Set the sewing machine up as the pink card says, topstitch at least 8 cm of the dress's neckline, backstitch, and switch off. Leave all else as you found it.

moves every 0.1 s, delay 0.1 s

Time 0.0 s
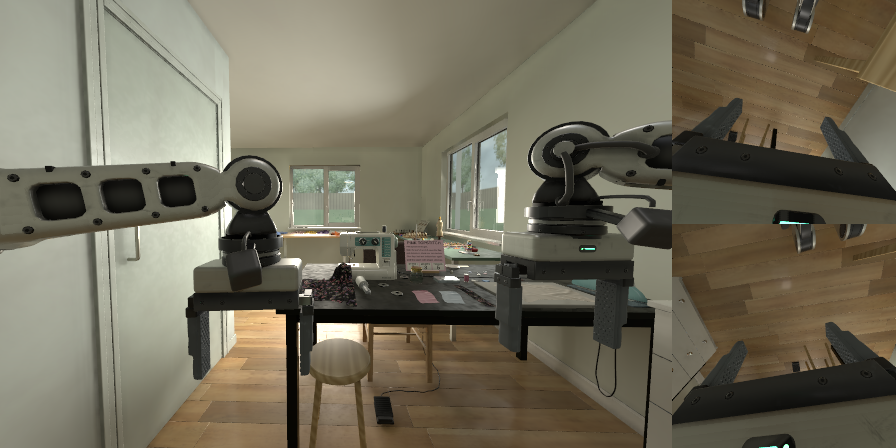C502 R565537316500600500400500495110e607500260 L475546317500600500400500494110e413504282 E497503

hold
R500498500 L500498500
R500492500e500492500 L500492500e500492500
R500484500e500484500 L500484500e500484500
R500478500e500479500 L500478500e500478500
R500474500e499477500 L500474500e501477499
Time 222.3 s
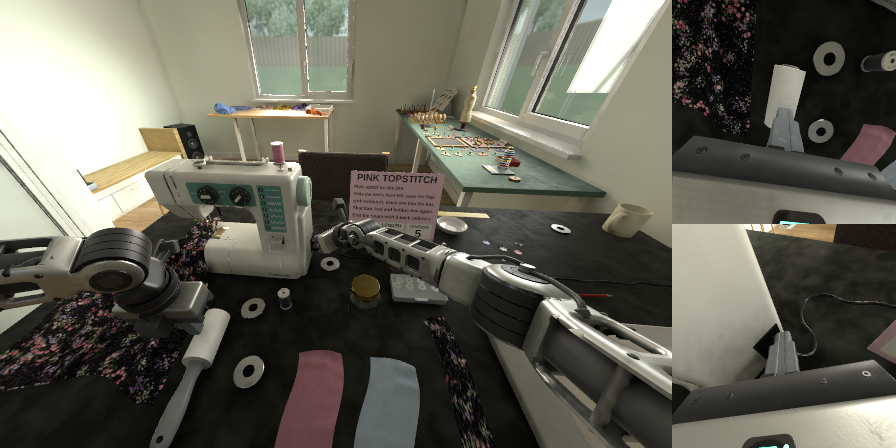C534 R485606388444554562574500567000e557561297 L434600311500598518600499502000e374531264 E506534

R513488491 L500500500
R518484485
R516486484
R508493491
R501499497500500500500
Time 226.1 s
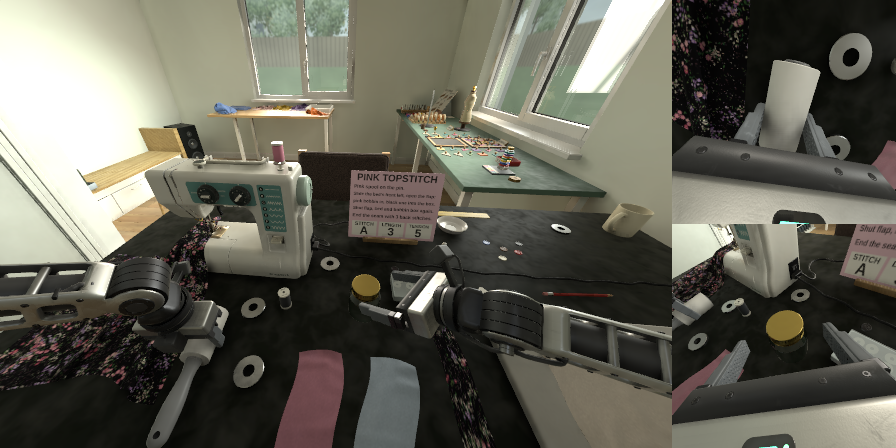C534 R523595327437548561569499572103e618558259 L433613313499599517600500503051e376533268 E506534

L476494534
L476505533
R500500500 L482510526
L491512514
L497512505
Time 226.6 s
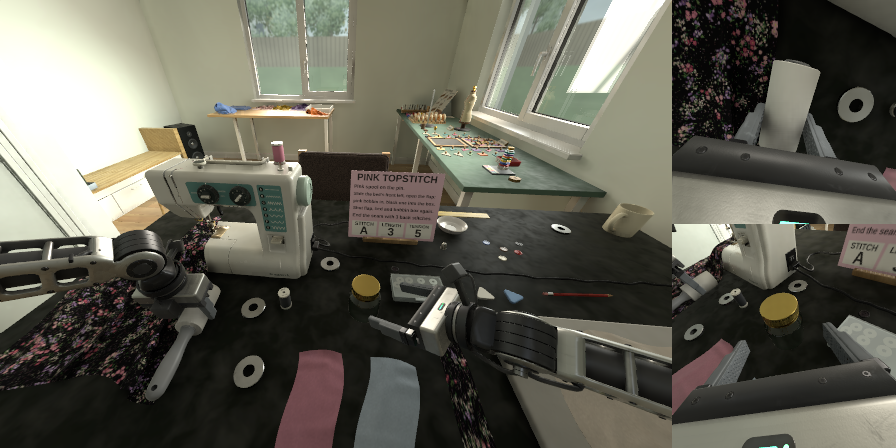C534 R526599325436547561569500572103e620560252 L422613327499598517600500503051e376532269 E506534

L500508500
hold
hold
R490508509e491515507 L500501500500501500517
R481515517e481529513
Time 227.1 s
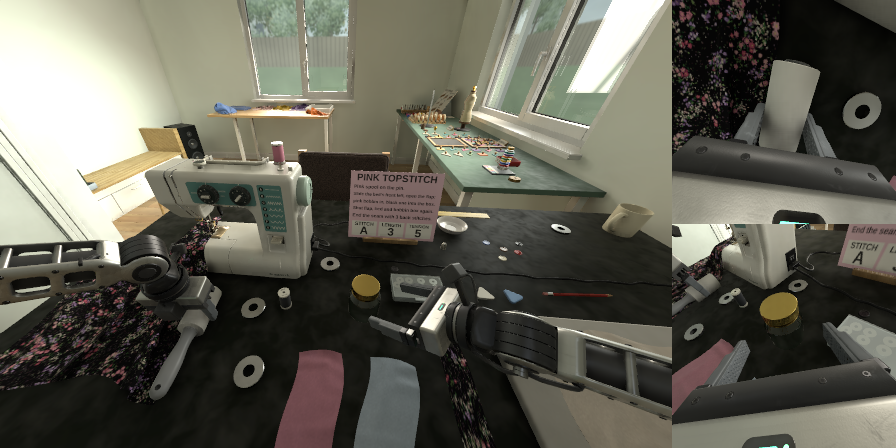C534 R526599326436547561569500572103e620560252 L422616328499598518600500503054e377533270 E506534

R478517519e477531514
R480515518e479523514 L500497500
R481514518e480517516 L500485500
R483514517e482514515 L500473500
R489508511e489508509 L498466500501499500500
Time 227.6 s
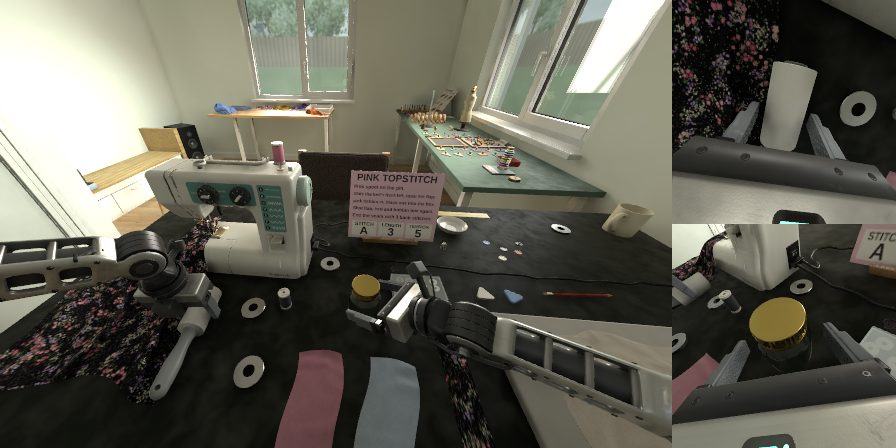C534 R515608335436547561569500572103e610573260 L422612328499598518600500503068e377532269 E506534

Re496503503 L496463501503498500500
L489460505508497500500
L482457508513496501500
L477455509516496501500
L478457509515496501500
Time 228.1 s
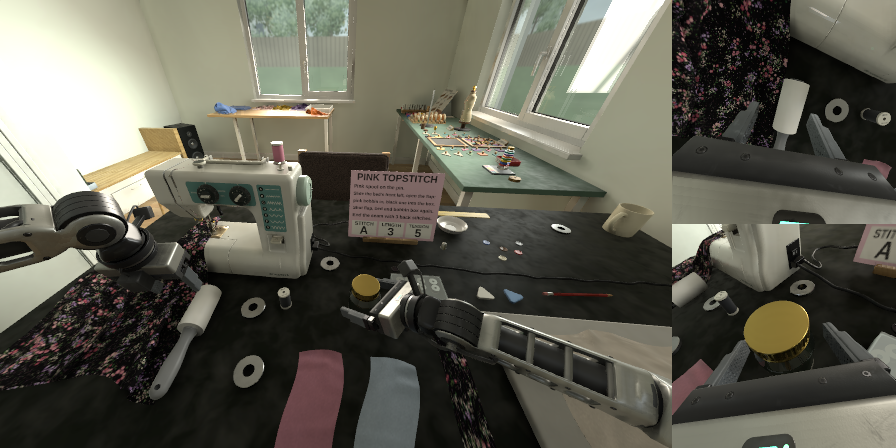C534 R513609337436547561569500572103e607575262 L417591330498595531600500507068e373532259 E506534

L486473506510497501500
L495490503
hold
L500501500
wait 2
R500500500500500500461
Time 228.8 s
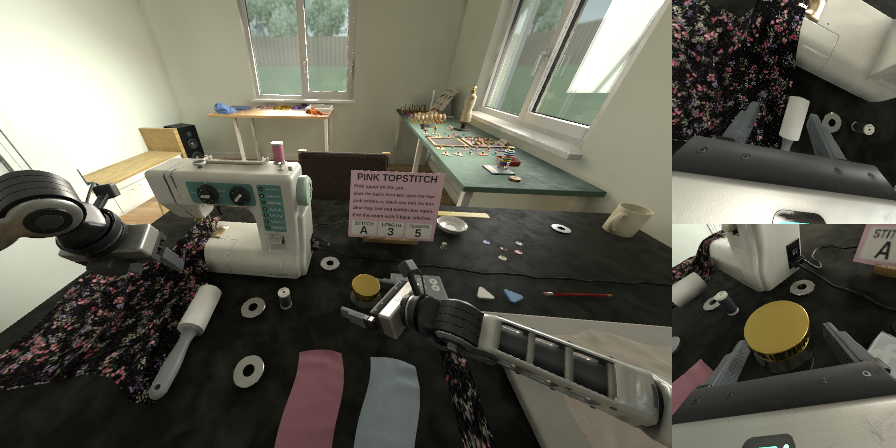C534 R513609337436547561569500572103e606575262 L412581332496590543599500511068e371534251 E506534

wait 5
R500500500500500500490
hold
hold
hold
R497494504
R492483510
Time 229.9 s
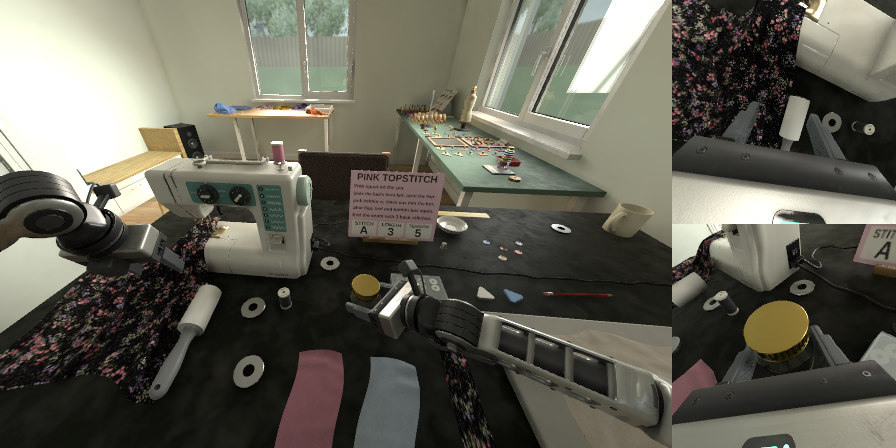C534 R513609337436547561569500572071e606575262 L412581332496590542599500511068e371534251 E506534

R482479521501500501500
R473487533e474498532
R472500533e470501530
R480511523e476504518
R491516511e486506506
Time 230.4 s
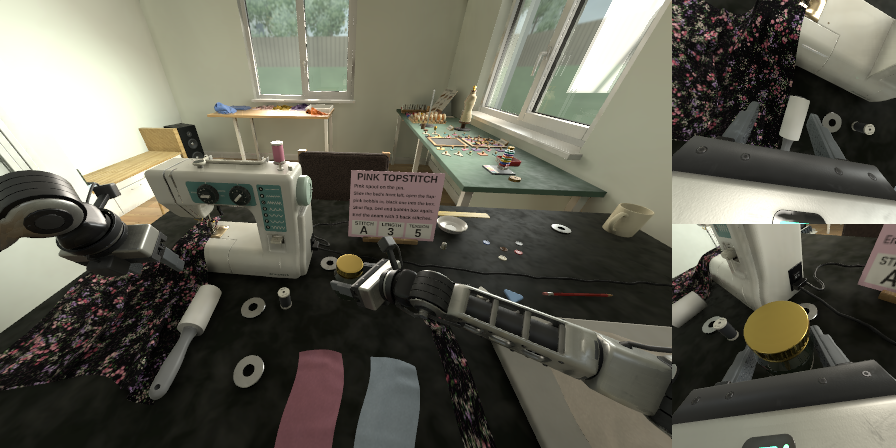C534 R503603349436547561569500572071e597574274 L412581332495590542599500511068e371534251 E506534

R498514504500501500500e493506500
R500508500
R500503499
R500501499
hold
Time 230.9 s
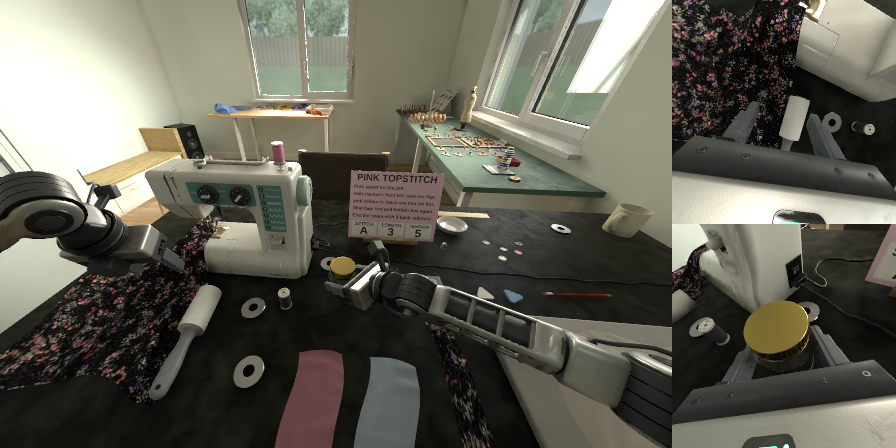C534 R501609352437547562570500572071e593576275 L412581332496590542599500511068e371534251 E506534

hold
R500501500500500500529
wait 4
R500500500
hold
hold
R505496495
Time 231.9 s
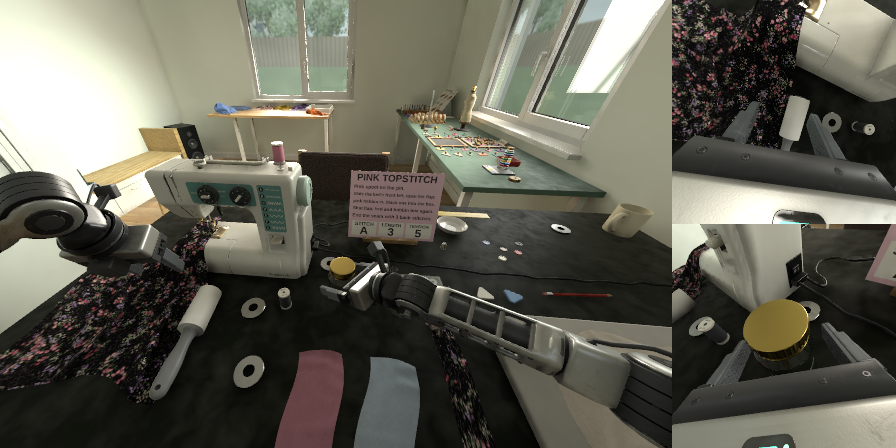C534 R501609352437547562570500572100e593576275 L412581332496590542599500511068e371534251 E506534

R514489487
R520484481
R521481480
R516476484
R510467491
